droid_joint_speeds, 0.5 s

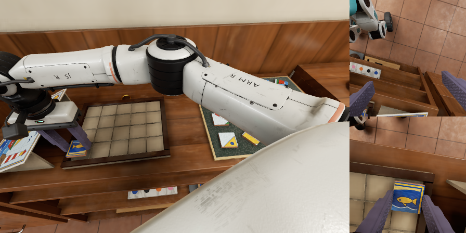R joints 89 -12 -91 54 -90 88 -91, 488 112 52, 0 1 -100, 39 92 1, 55. L joints 167 77 -127 121 -56 115 -134, 280 359 284, 0 0 -100, 0 100 0, 128. Torso joints 361. Base. Head -30 50. Camera 137 -38 466, 56 -32 -77, -50 -87 0

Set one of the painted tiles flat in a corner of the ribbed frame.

[-0.05, 0.00, -0.03, -0.01, -0.03, -0.05, -0.02, 0.65, 0.00, 0.00, 0.00, 0.00, 0.00, 0.00, 0.00, 0.00, 0.000, 0.000, 0.000, 0.000, 0.00, 0.00]
